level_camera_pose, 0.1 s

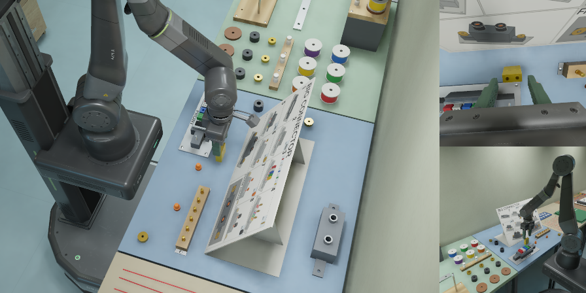R 2 1118 760, 0 100 0, -30 0 -96, 52. Base. Camera 1188, 0 83 56, 100 0 0
R500779440500600500470500404052 B500500500

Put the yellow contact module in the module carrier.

R501783440
